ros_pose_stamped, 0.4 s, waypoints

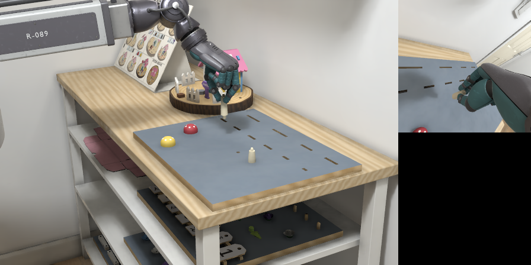R 624 -196 123, 1 -1 -100, 65 -76 1, 5, tips 15 37 122, 23 57 122, 6 58 123, -8 28 64, -17 31 57. Base. Camera 16 -1266 505, 42 83 -36, 89 -46 -3
pose: {position: {x: 0.6238, y: -0.1963, z: 0.1228}, orientation: {x: 0.937, y: 0.349, z: 0.001, w: 0.007}}
gripper: {position: 0.0054}
thumb: {thumb_x: 0.0154, thumb_y: 0.0367, thumb_z: 0.1217}
index: {index_x: 0.0231, index_y: 0.0567, index_z: 0.1216}
middle: {middle_x: 0.0061, middle_y: 0.0576, middle_z: 0.1226}
ring: {ring_x: -0.0081, ring_y: 0.0284, ring_z: 0.0644}
little: {little_x: -0.0170, little_y: 0.0312, little_z: 0.0567}
base: {forward: 0.0000, left: 0.0000, turn_left: 0.000}

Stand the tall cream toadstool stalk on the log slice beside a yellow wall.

pose: {position: {x: 0.6517, y: -0.0592, z: 0.1608}, orientation: {x: 0.847, y: 0.531, z: -0.004, w: 0.011}}
gripper: {position: 0.0000}
thumb: {thumb_x: 0.0155, thumb_y: 0.0451, thumb_z: 0.1188}
index: {index_x: 0.0224, index_y: 0.0531, index_z: 0.1207}
middle: {middle_x: 0.0058, middle_y: 0.0520, middle_z: 0.1197}
ring: {ring_x: -0.0082, ring_y: 0.0285, ring_z: 0.0638}
little: {little_x: -0.0163, little_y: 0.0310, little_z: 0.0576}
base: {forward: 0.0000, left: 0.0002, turn_left: 0.000}
